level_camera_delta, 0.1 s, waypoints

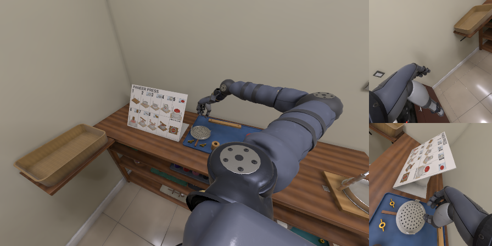R 112 424 608, 0 100 0, -76 0 65, 23, tips 15 28 125, 21 66 125, 4 66 126, -13 66 122, -27 68 109. L -462 208 -343, 0 100 0, 85 0 -52, 96, tips 15 12 123, 21 -106 124, 4 -106 125, -13 -107 122, -28 -104 102. Base. Head -59 39. Camera 1442, 0 63 78, 100 0 0

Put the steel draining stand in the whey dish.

R500517499500490500500t500500500i500500500m500499500r500501500l500500500 L500500501 B500500501
